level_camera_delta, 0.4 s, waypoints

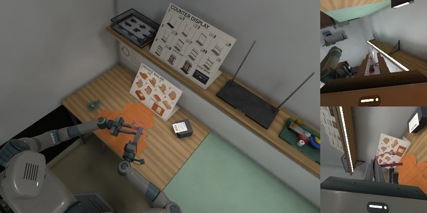R 6 1167 625, 30 0 95, 0 100 -1, 6. L -24 1263 665, 92 -23 -31, 30 -8 95, 28. Base. Camera 2308, 9 82 57, 99 -11 0

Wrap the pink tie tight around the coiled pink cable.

R500501500500500500499 L528496482500500500481 B500501500
